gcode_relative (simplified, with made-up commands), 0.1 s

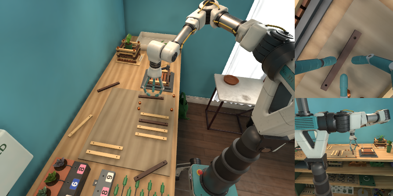R 480 -293 54, 0 0 -100, -1 100 0, 33, tips 0 -23 199, 20 12 199, -19 11 199. Base. Camera 461 407 721, 5 -70 -71, -99 -10 3

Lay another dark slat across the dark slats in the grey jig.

G91 G1 X0.0 Y0.0 Z0.0 A0.0 B0.0 C0.0 S38.0
